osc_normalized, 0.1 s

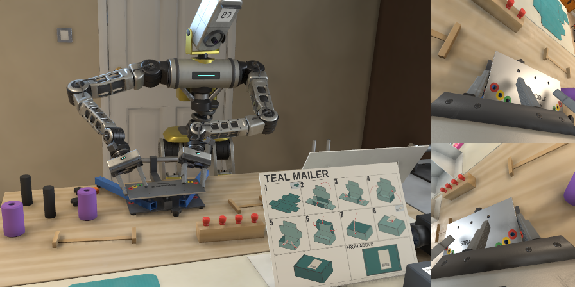R 509 -326 75, 67 29 -69, 6 -94 -33, 59. L 491 -124 74, 70 -18 -69, 8 -94 33, 59. Base. Camera 1979 -444 670, -93 25 -28, 25 97 4

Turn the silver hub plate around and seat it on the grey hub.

[-0.004, 0.002, -0.009, -0.002, -0.016, 0.002, -0.05, 0.000, 0.000, -0.010, 0.000, -0.013, -0.006, -0.05, 0.000, 0.000, 0.000]
